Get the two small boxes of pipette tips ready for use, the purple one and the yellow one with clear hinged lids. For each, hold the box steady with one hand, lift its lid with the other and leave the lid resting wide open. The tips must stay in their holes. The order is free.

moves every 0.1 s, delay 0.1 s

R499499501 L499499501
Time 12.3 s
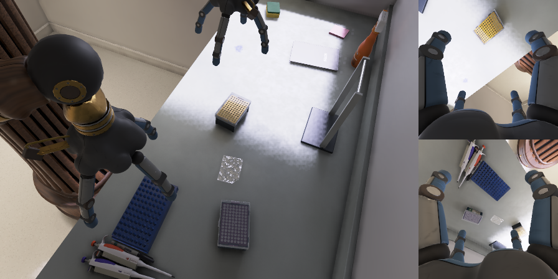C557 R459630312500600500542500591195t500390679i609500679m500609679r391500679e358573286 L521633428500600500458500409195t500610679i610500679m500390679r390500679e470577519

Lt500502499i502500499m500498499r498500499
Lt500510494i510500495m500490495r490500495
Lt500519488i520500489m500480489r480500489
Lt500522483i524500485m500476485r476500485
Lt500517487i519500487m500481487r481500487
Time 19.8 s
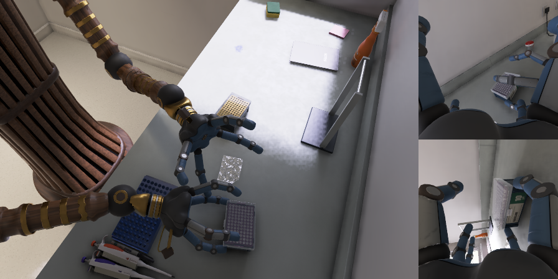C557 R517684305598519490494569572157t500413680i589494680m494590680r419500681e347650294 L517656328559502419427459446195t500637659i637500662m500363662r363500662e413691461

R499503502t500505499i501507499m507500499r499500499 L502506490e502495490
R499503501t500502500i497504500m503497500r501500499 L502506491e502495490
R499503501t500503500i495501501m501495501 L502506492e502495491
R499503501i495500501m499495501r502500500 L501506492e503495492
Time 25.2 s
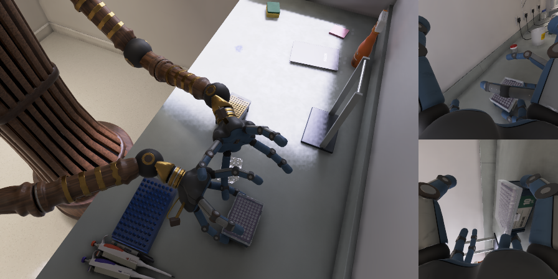C557 R525683310589519459517569570176t500403679i599500679m500599679r402500679e363657307 L531658323530502405413459472195t500637659i637500662m500363662r363500662e435675462

R500502501t500504501i492500501m500492501r508500501
R499502502t500512502i479501502m501479502r520500502
R499503502t500516502i474501502m501474502r525500502
R499502501t500520500i465503500m502465500r531500499
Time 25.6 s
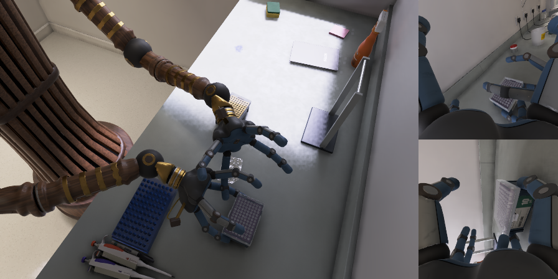C557 R525684310589519459517569570161t500411681i591497680m498591680r414500681e363658308 L531658323530502405413459472195t500637659i637500662m500363662r363500662e435675462

R499501501t500511500i473506501m506473501r517500499
R499502501t500486498i506508498m508506498r478500497
R499502501t500485498i507512497m512507497r473500498
R499501501i507512497m512507497
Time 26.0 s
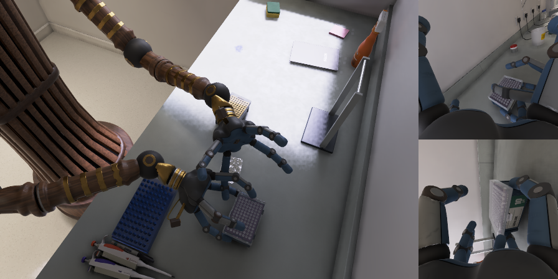C557 R525686310589519459517569570139t500424681i583490681m490583681r434500681e363659308 L531658323530502405413459472195t500637659i637500662m500363662r363500662e435675462

R499503501t500498499i503508498
R499504502i501509499m509501499
R499503502i499509500m509499500 L500499501
Ri497508500m509497500
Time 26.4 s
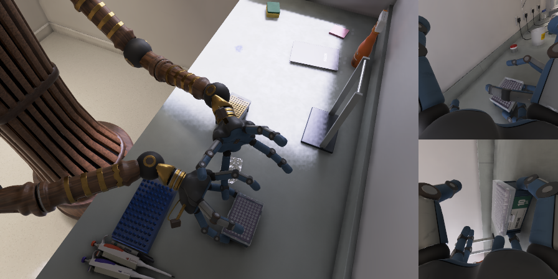C557 R525686310589519459517570570159t500413679i591498677m498591678r413500679e363659309 L531658323530502405413459472195t500637659i637500662m500363662r363500662e435675462

Ri496508500
Ri495508501m509495501
Ri494509501m509494501
Ri493509501
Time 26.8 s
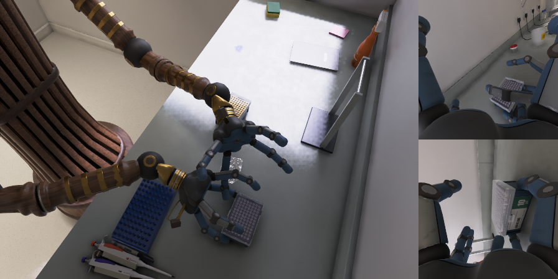C557 R525686310589519459517570570159t500413679i592499677m499592677r413500679e363659309 L531658323530502405413459472195t500637659i637500662m500363662r363500662e435674462

Ri492509501m509493501
Ri492510501m510492501
Ri491510501
Ri490510501m510491501
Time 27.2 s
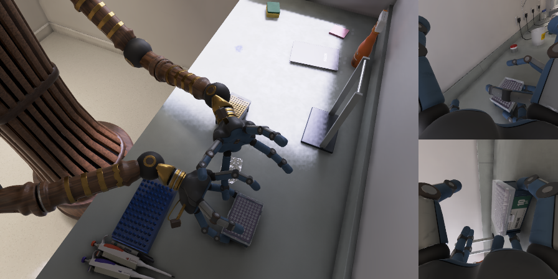C557 R525687310589519459517570570159t500413679i591498678m499591678r413500679e363659309 L531658323530502405413459472195t500637659i637500662m500363662r363500662e435674462

Ri489511502m511490502
Rm511489502
Ri488511502
Ri487512501m512488501
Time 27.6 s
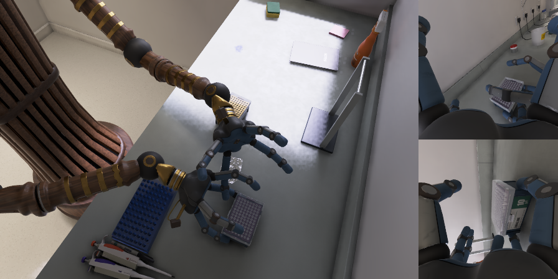C557 R525687310589519459517570570158t500413679i591498678m499591679r413500679e363659309 L531658323530502405413459472195t500637659i637500662m500363662r363500662e435674462

Ri486512501
Rm512487501
Ri485512501m513486501
Ri484513501
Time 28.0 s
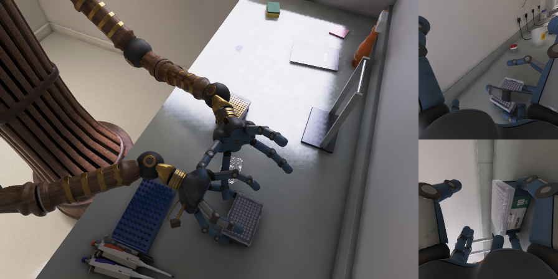C557 R525687310589519459517569570158t500413679i591498679m498591679r413500679e363659309 L531658323530502405413459472195t500637659i637500662m500363662r363500662e435674462

Rm513485500
Ri483513500m513484500
Ri483514500m514484500
R499501501i482514500m514483500
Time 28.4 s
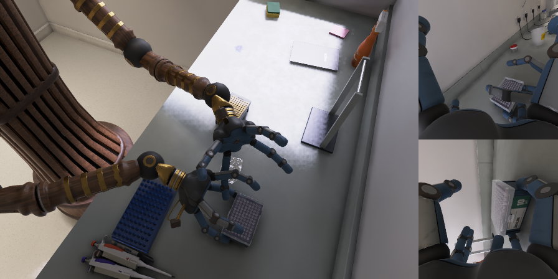C557 R525687310589519459517570570158t500413679i591498679m498590678r413500679e363659309 L531658323530502405413459472195t500637659i637500662m500363662r363500662e435674462

hold
Ri481515500m515482500
hold
Ri480516500m516481500
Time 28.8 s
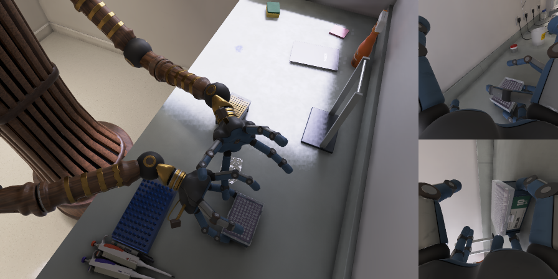C557 R525687310589519459517569570158t500413679i590498678m498590678r413500679e363659309 L531658323530502405413459472195t500637659i637500662m500363662r363500662e435674462

hold
Ri479516500m516480500
Rm517480500
Ri478517500m517479500
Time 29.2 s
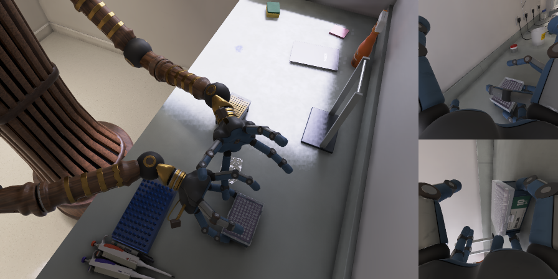C557 R525687310589519459517569570158t500413679i590498678m498590678r413500679e363659309 L531658323530502405413459472195t500637659i637500662m500363662r363500662e435674462

hold
Ri477517500m518478500
Rt500502500i488510501m510488501r502500500 L498499501
Ri491504501m504491501r505500500 L498501499500500499500
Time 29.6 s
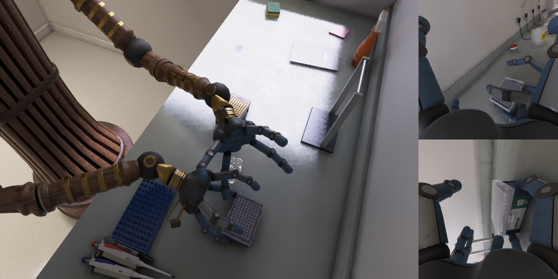C557 R525687310589519459517569570158t500413679i590498678m498590678r413500679e363659309 L531658323530502405413459472195t500637659i637500662m500363662r363500662e435674462

Rt500508501i483502502m502483502r514500501 L497503496501500499500
Rt500517500i470503500m503470500r526500499 L497507493503501499500
Rt500526498i455504497m504455497r538500496 L497510491503502499500
L497512491503501499500
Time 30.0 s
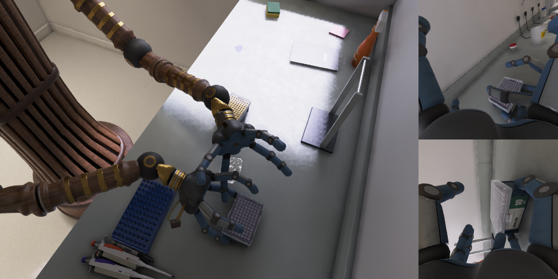C557 R525687310589519459517569570144t500422680i586494679m493586679r427500679e363659309 L530660321529504404412461472195t500637659i637500662m500363662r363500662e435674461

Rt500486500i502512500m512502500r477500501 L497513491503501499500
R499499501i508518500m518508500 L498511490503501499500
R499500501i508519499m519508499 L499511491503501499500
Ri499510500m510499500 L500510493
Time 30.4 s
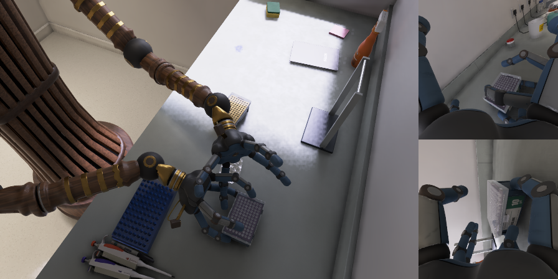C557 R525687310589519459517569570144t500423679i586493679m493586679r428500680e363660309 L530666316527507404411463472195t500637659i637500662m500363662r363500662e436671457

R499501502i495511500m511495500 L501507494
R499503502i493511501m511493501 L502503495
Ri492512501m512492501 L502501496
Ri491512501m512491501 L502500498
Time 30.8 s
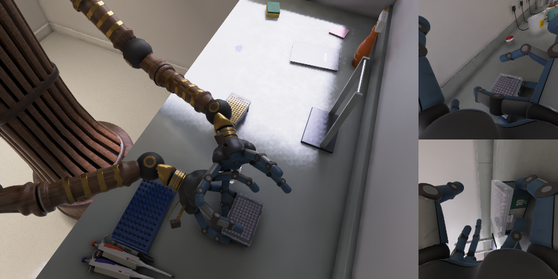C557 R525687310589519459517570570152t500418679i589497678m497589678r417500679e363660309 L530670312527508404411464472195t500637659i637500662m500363662r363500662e437668454

Ri489513501m513490501 L502499499
Ri488514500m514489500
R499503501i487514500m514488500
Ri486515500m515486500
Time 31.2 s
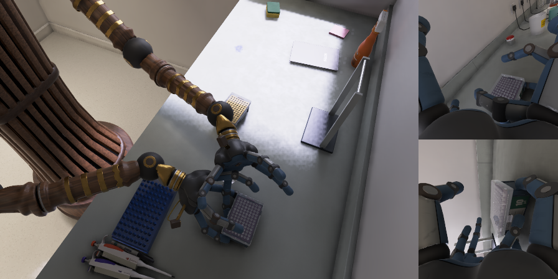C557 R525687310589519459517570570151t500418679i589497678m497589678r417500679e363660309 L532671311527509404411464472195t500637659i637500662m500363662r363500662e438667452

Ri485516500m516485500
Ri484517500m517484500
Ri483517500m517483500
Ri482518500m518482500
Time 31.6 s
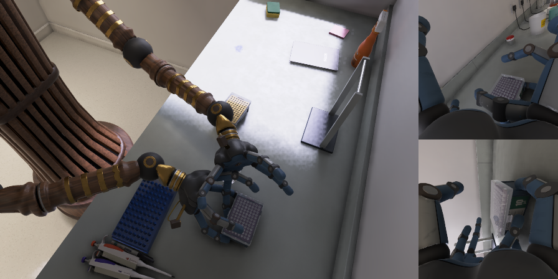C557 R525687310589519459517569570151t500418679i588497678m497588678r417500679e363660309 L532670311527509404411464472195t500637659i637500662m500363662r363500662e438667452

Ri481519500m519481500
Ri480519500m519480500
Ri479520500m520479500
Ri478521500m521478500
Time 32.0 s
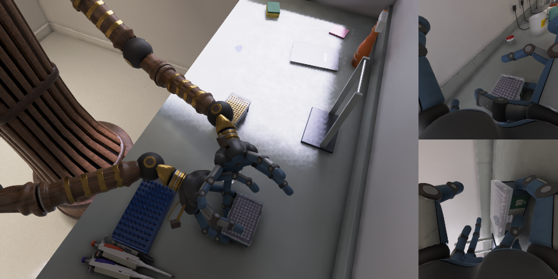C557 R525687310589519459517569570151t500418679i588497678m497588678r417500679e363660309 L532670311527509404411464472195t500637659i637500662m500363662r363500662e438667452

Ri477521500m521477500
Ri476522500m522476500
Ri475523499m523475499
Ri474523499m523474499
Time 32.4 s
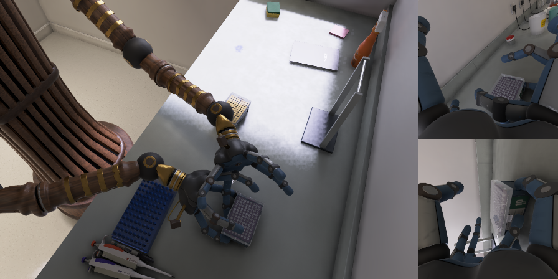C557 R525688310589519459517569570151t500418679i588497678m497588678r417500679e363660309 L532670311527509404411464472195t500637659i637500662m500363662r363500662e438667452

Ri473524499m524473499
Ri472525498m525473498
Ri471525498m525472498
Ri470526498m526471498
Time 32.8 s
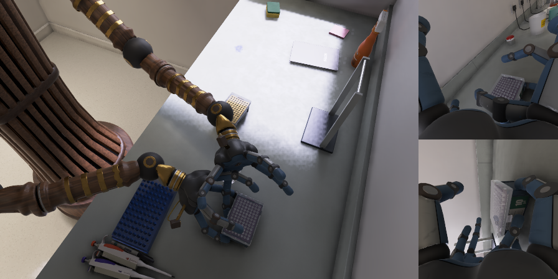C557 R525688310589519459517569570151t500418679i588497678m497588678r417500679e363660309 L532670311527509404411464472195t500637659i637500662m500363662r363500662e438667452

Ri469527497m527470497
Ri468527497m527469497
Ri467528497m528468497
Ri467528496m528467496
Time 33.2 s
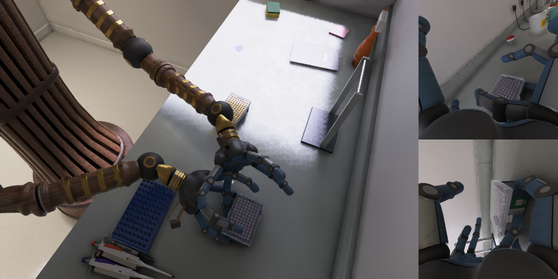C557 R525687310589519459517569570151t500418679i588497678m497588678r417500679e363660309 L532670311527509404411464472195t500637659i637500662m500363662r363500662e438667452

Ri466529496m529466496
Ri465529496m529465496
Ri464530495m530464495
Ri463531495
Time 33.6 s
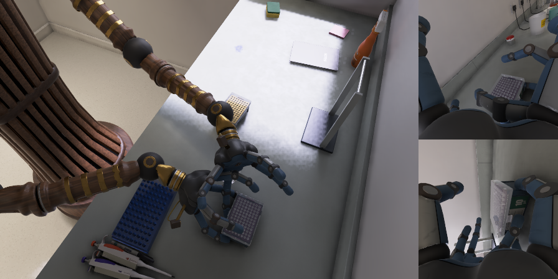C557 R525688310589519459517569570150t500418679i588497678m497588678r417500679e363660309 L532670311527509404411464472195t500637659i637500662m500363662r363500662e438667452

Ri462531494m531463494
Ri461532494m532462494
Rm532461494
Ri460533493m533461493
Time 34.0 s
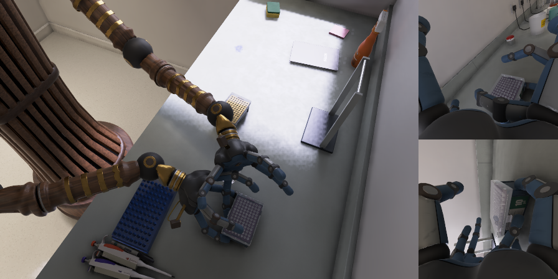C557 R525688310589519459517569570150t500418679i587496678m496587678r417500679e363660309 L532670311527509404411464472195t500637659i637500662m500363662r363500662e438667452

Ri459534493m534460493
Ri458534492m534459492
Rm535458492
R499502502i457535492 L499498501
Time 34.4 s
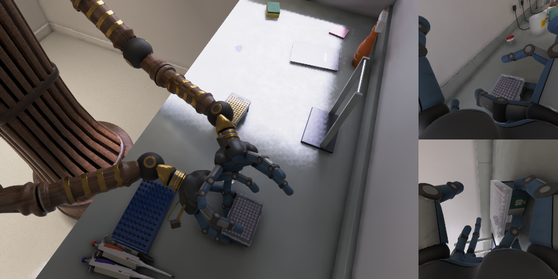C557 R525688310589519459517569570150t500418679i587496678m496587678r417500679e363660309 L532670311527509404411464472195t500637659i637500662m500363662r363500662e438667452

R499503502i456535492m535457492 L499497501
Rm535457492 L500497501
R499503501i456535491m535457491 L500496501
R499503501i455535491m535456491
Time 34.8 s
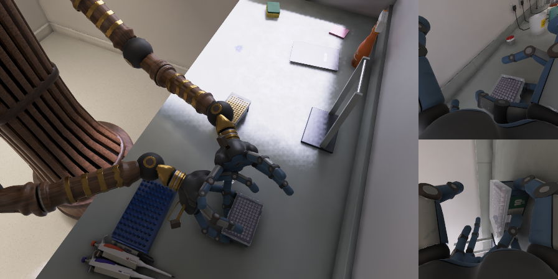C557 R525688310589519459517569570149t500417679i586495678m495586678r417500679e363660309 L532670311527509404411464472195t500637659i637500662m500363662r363500662e438667452

Ri455535491m535456491 L499495501
Ri456535491m535456491 L499494501
Ri456535491m535457491 L500494501
Ri456535491m535457491 L500494502
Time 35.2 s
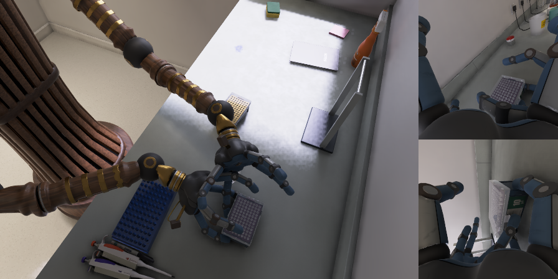C557 R525689310589519459517569570147t500417679i584493678m493584678r417500679e363660309 L532669310527509404411464472195t500637659i637500662m500363662r361500661e438666452

R499501502m535456491 L499493502
Ri456535491m535456491 L499493502
Ri456535491 L499494502499500499500r502500501
Ri456535491
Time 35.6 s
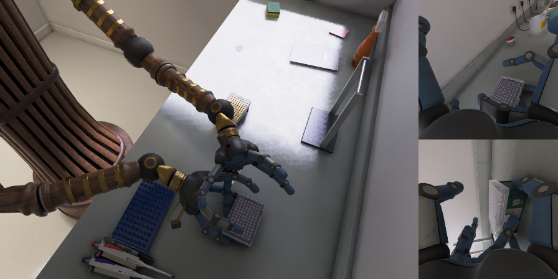C557 R525689310589519459517569570146t500417679i584493678m493583678r417500679e363660309 L532668310527509404411464472195t500637659i637500662m500363662r360500660e439666453

Ri456535491m535457491 Lr503500502
hold
Lr504500502
Lr505500503
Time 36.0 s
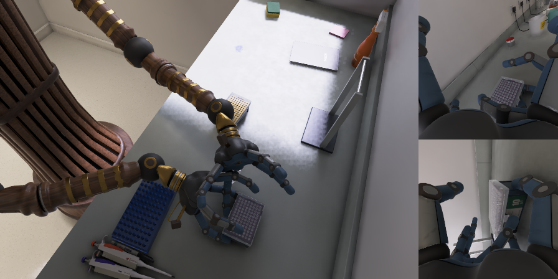C557 R525689310589519459517569570146t500417679i583492678m493583679r417500679e363660309 L531667310526509404411465472195t500637659i637500662m500363662r359500660e439666453

hold
Lr505500503
Lr506500503
hold
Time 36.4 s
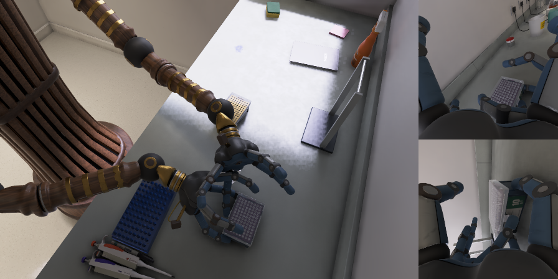C557 R525689310589519459517569570146t500417679i583492679m493583679r417500679e363660309 L531667310526509404411465472195t500637659i637500662m500363662r360500660e439666453

Rm538457490 Lr506500503
hold
hold
hold
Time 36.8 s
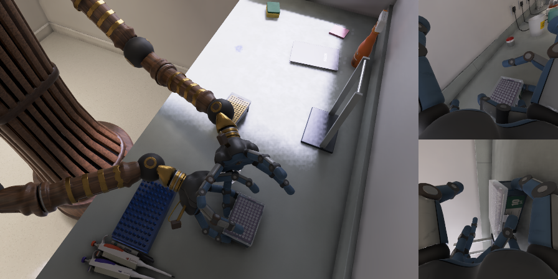C557 R525689310589519459517569570145t500417679i583492679m492583679r417500679e363660309 L531668310526509404411465472195t500637659i637500662m500363662r362500662e439666453

hold
hold
Rm538458490
Ri457536491 Lr504499502
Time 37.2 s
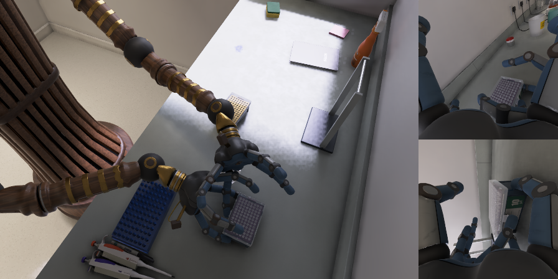C557 R525689310589519459517569570145t500417679i583492679m492583679r417500679e363660309 L531668310526509404411465472195t500637659i637500662m500363662r362500662e439666453

hold
Ri458536491
hold
hold
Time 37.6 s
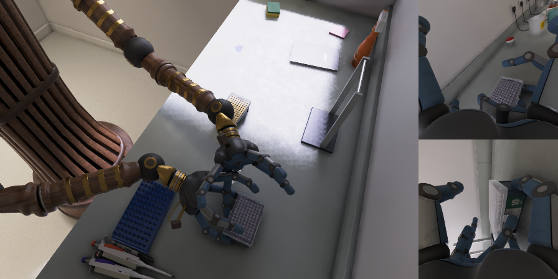C557 R525689310589519459517569570145t500417679i583492679m492583679r417500679e363660309 L531668310526509404411464472195t500637659i637500662m500363662r362500662e439666453

hold
hold
hold
Lr504500502
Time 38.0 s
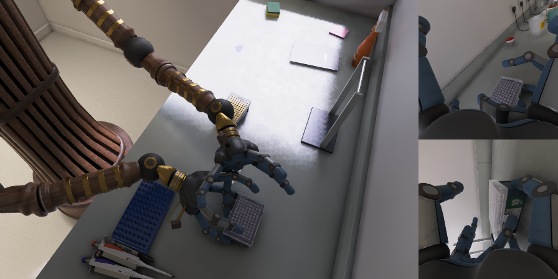C557 R526689310589519459517569570145t500417679i583492679m492583679r417500679e363660309 L531668310526509404411464472195t500637659i637500662m500363662r362500662e439666453

hold
Rm538459490
hold
hold
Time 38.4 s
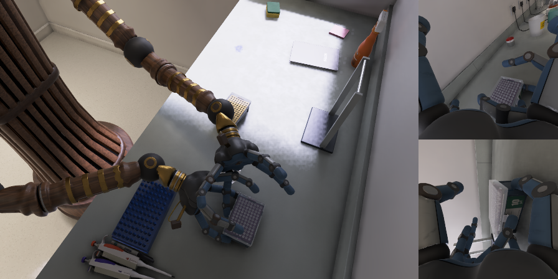C557 R526689310589519459517569570145t500417679i583492679m492582679r417500679e363660309 L531668310526509404411464472195t500637659i637500662m500363662r362500662e439666453

Ri459536492m538459491
Ri459536491
hold
hold
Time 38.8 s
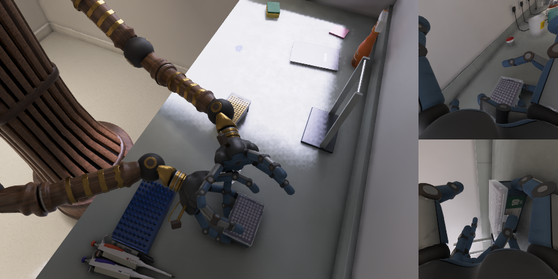C557 R526689310589519459517569570145t500417679i583492679m492582679r417500679e363660309 L531668310526509404411464472195t500637659i637500662m500363662r362500662e439666453

hold
hold
hold
Rm538460491
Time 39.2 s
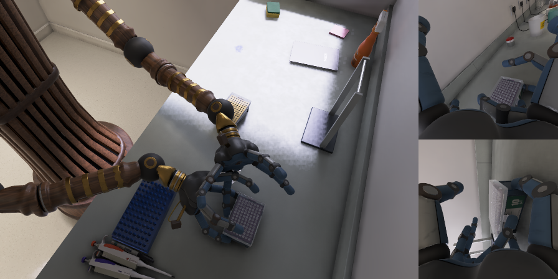C557 R526689310589519459517569570145t500417679i583492679m492582679r417500679e363660309 L531668310526509404411464472195t500637659i637500662m500363662r362500662e439666453

hold
hold
hold
Ri460536492
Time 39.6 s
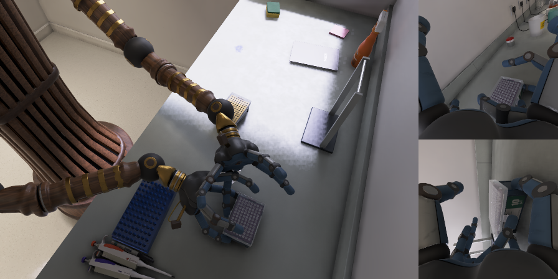C557 R526689310589519459517569570145t500417679i583492679m492582679r417500679e363660309 L531668310526509404411464472195t500637659i637500662m500363662r362500662e439666453

hold
hold
Lr503500502
hold
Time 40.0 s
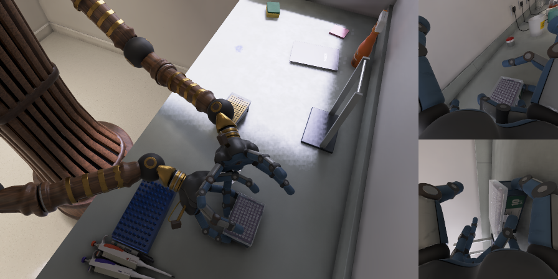C557 R526689310589519459517569570145t500417679i583492679m492582679r417500679e363660309 L531668310526509404411464472195t500637659i637500662m500363662r362500662e439666453

hold
hold
Lr505500503
hold
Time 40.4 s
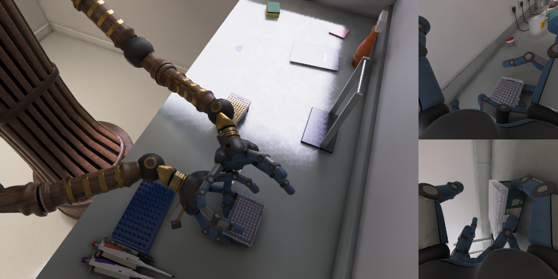C557 R525689310589519459517569570145t500417679i583492679m492583679r417500679e363660309 L531667310526509404411464472195t500637659i637500662m500363662r361500661e439666453

Lr506499503
Rm538461491
Ri461536492 Lr506499503
Lr505499503
